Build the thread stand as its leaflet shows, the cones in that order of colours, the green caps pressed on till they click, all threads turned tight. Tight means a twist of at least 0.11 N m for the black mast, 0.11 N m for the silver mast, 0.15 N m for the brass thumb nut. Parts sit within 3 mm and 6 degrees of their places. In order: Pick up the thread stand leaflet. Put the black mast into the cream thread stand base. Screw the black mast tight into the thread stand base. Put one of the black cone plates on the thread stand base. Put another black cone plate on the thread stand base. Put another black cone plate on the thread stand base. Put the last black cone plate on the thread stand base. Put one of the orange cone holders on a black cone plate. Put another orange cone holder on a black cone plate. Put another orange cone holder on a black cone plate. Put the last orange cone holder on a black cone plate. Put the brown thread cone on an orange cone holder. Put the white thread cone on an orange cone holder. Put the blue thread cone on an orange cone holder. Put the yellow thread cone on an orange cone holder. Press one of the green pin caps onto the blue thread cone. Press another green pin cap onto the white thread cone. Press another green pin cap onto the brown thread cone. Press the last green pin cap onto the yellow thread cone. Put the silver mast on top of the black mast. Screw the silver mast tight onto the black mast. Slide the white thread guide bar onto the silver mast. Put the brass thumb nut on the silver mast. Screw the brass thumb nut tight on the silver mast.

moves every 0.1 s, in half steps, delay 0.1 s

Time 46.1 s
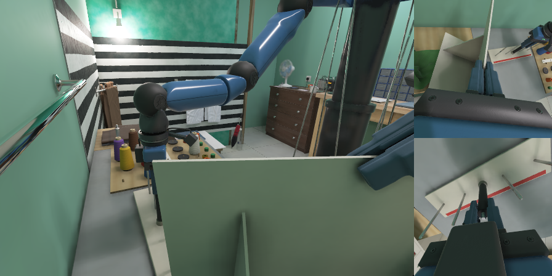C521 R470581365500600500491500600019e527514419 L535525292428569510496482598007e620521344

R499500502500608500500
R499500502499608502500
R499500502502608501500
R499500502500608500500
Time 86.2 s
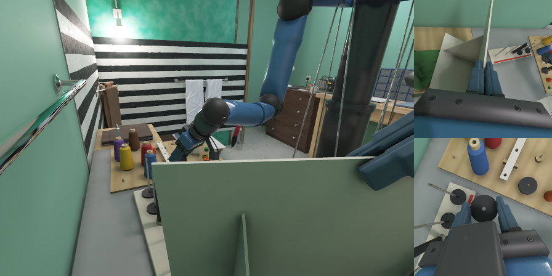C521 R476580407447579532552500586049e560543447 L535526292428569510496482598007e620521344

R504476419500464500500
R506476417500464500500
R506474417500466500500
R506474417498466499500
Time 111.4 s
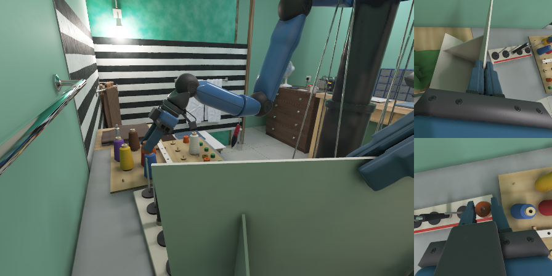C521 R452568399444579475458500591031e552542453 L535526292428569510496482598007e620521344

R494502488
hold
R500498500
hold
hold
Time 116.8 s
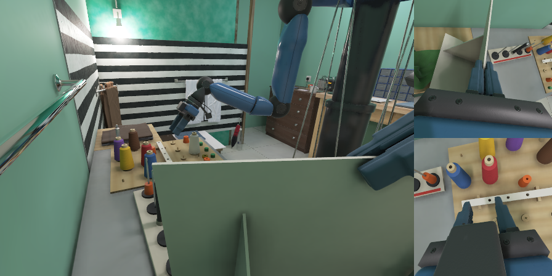C521 R466573459444579474459500591044e576547467 L535525292428569510496482598007e621521344

R514524607
R514534604
R513540601
R515544599
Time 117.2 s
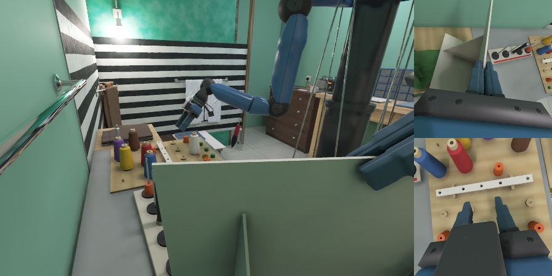C521 R469578482444578474459500591044e575547468 L535525292428569510496482598007e621521344

R515544599
R514542594
R512540587
R512532574
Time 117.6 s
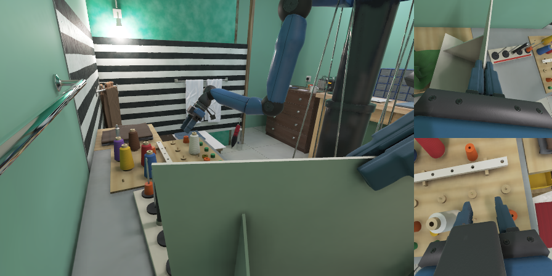C521 R472588504444578474459500591044e570546473 L535525292428569510496482598007e621521344

R511524560
R506518543
R504512529
R503506515
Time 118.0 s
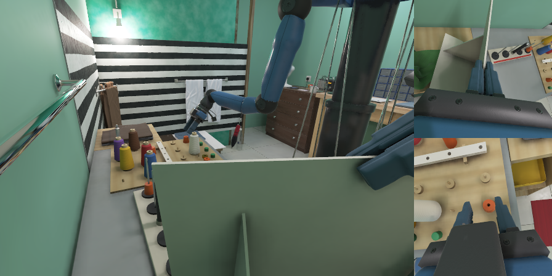C521 R474594517444578474459500591044e566545479 L535525292428569510496482598007e620521344

R502502504
hold
hold
R493524497
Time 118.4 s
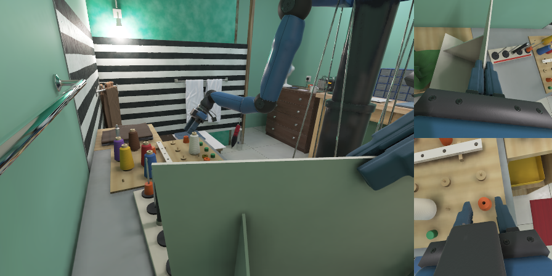C521 R474595519444579475459500591044e565545479 L535525292428569510496482598007e620521344

R485548493
R485550493
R487540497
R493524499
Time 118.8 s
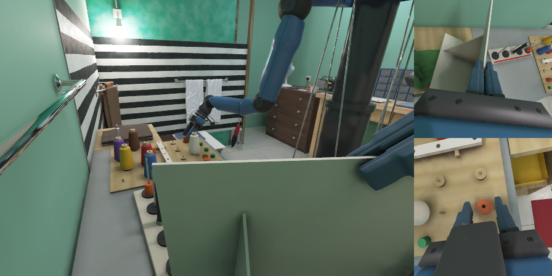C521 R472603518444579475459500591044e564545480 L535525292428569510496482598007e621521344

hold
R501498498
hold
R502500501500500500460
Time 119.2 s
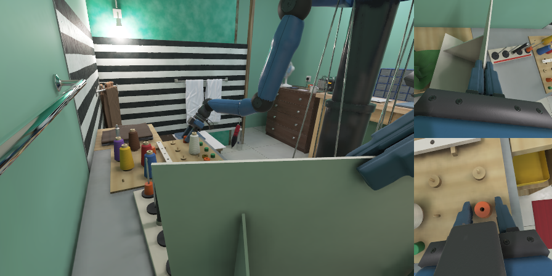C521 R471606518444579475459500591044e563545481 L535525292428569510496482598007e620521344

R502500501500500500460
R500500500500500500460
hold
hold
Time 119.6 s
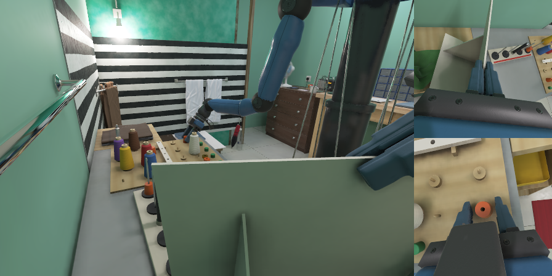C521 R471607518444579475459500591039e563545481 L535525292428569510496482598007e620521344

R502498501500500500467
hold
hold
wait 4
R500476500
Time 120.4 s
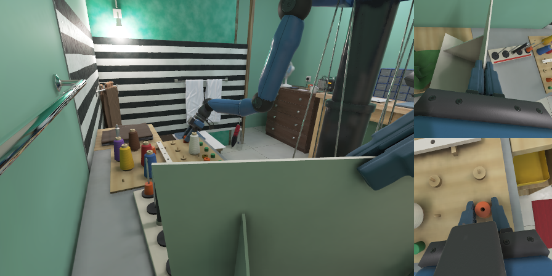C521 R471606518444579475459500591032e563545481 L535525292428569510496482598007e620521344

R500450497
R500436474
R498434449
R495446424
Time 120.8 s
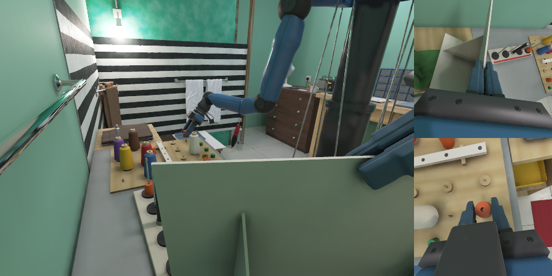C521 R471595514444579475459500591032e565545479 L535525292428569510496482598007e620521344

R495462408
R495472398
R495476398
R494478400
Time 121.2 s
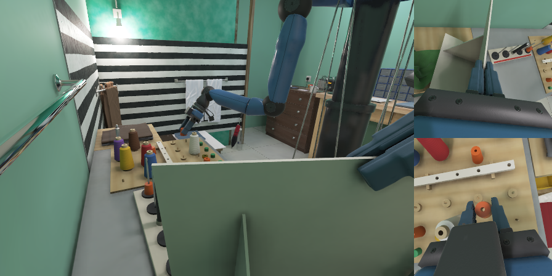C521 R470587493444579475459500591032e572547471 L535526292428569510496482598007e621521344

R495478401
R497478399
R495478398
R495478398
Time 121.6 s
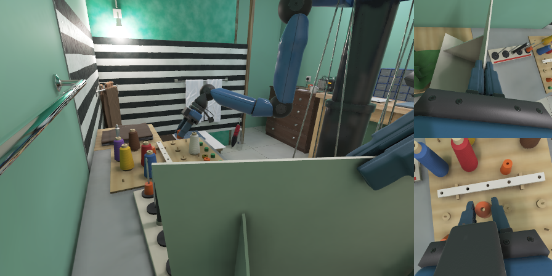C521 R469582470444579475459500591032e578547467 L535525292428569510496482598007e620521344

R494478400
R494478400
R494478400
R495478401
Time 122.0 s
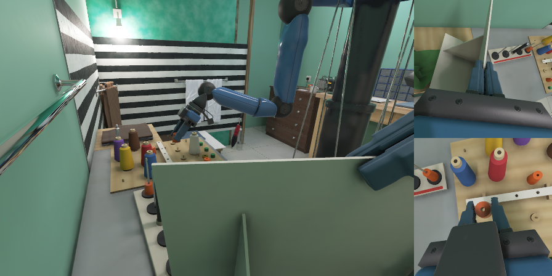C521 R467578447444579475459500591032e579547467 L535525292428569510496482598007e620521344

R495478401500500500500
R495478398
R495478398
R497478399
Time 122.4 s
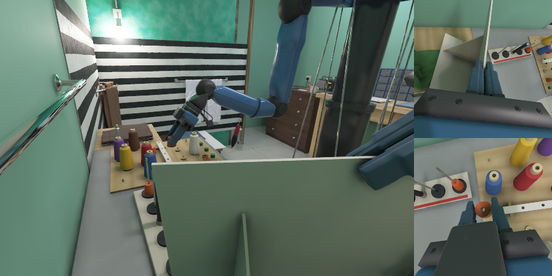C521 R466573424444579476460499591032e573547466 L535525292428569510496482598007e620521344

R495478401
R494480400
R494482400
R490486404
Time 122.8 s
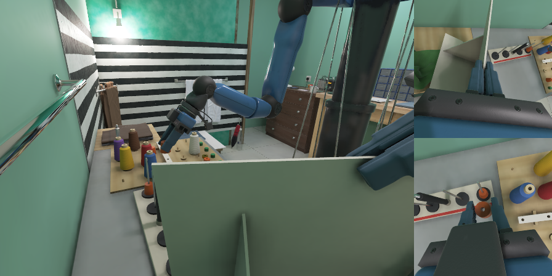C521 R465569401444579476460499591032e564545458 L535525292428569510496482598007e620521344

R487492412
R487498427
R488502442
R492504460
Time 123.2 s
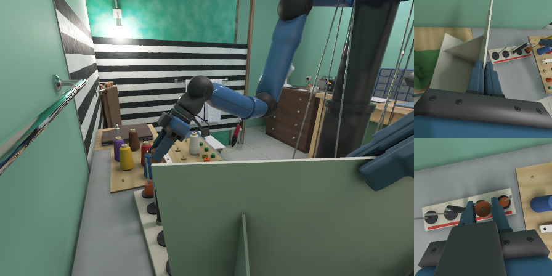C521 R462568383444579476459499591032e555542448 L535526292428569510496482598007e620521344

R495504475
R496500489
hold
hold
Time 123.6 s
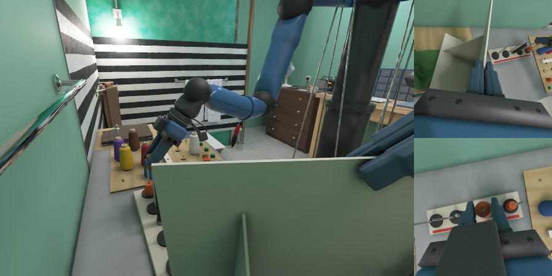C521 R461568378444579475459499591032e552540444 L535526292428569510496482598007e620521344

hold
hold
R502500501
hold
R502500501
R500500503
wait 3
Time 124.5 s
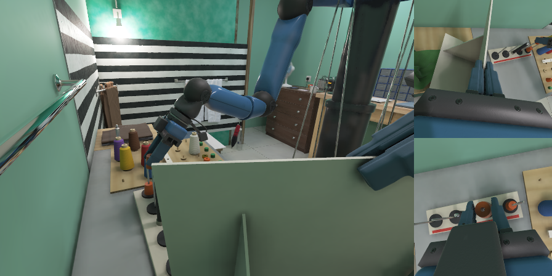C521 R461569378444579475459500591032e552540444 L535525292428569510496482598007e620521344

R503504500
R501508498
R500512500
R500514500
R502516501
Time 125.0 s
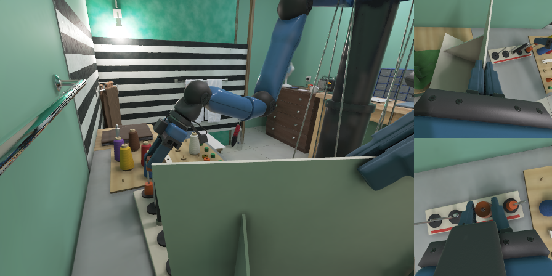C521 R461571378444579475459499591032e552540444 L535525292428569510496482598007e620521344

R502520501
R502528501
R500538503
R499560502
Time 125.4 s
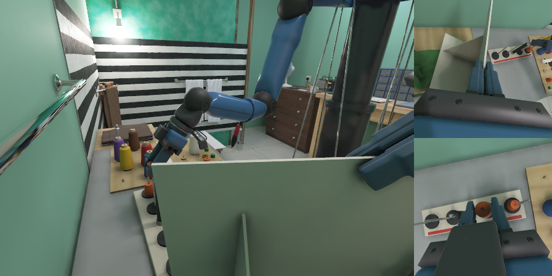C521 R461576378444579475459500591032e553540445 L535525292428569510496482598007e620521344

R500578500
R502584501
R502578501
R502558501
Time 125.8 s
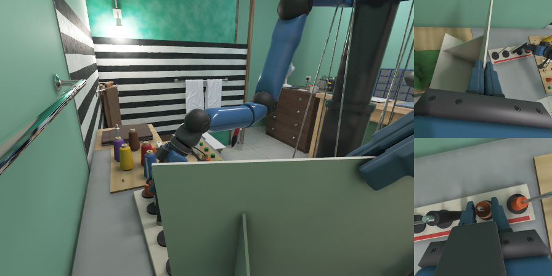C521 R461592378444579476459499591032e553541445 L535525292428569510496482598007e620521344

R502536501
R502524501
R502516501
R502508501
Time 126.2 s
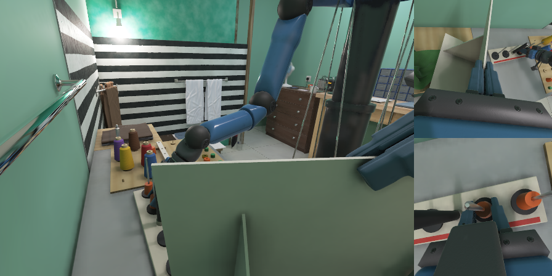C521 R461602378444579475459499591032e553540444 L535525292428569510496482598007e620521344

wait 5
R500498500
hold
hold
hold
R500498500500500500512
hold
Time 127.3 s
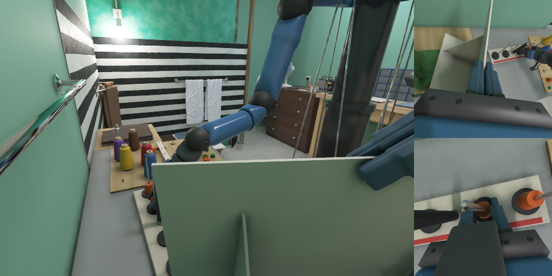C521 R461603378444579475459500591032e552540444 L535525292428569510496482598007e620521344

hold
hold
hold
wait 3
R521470512
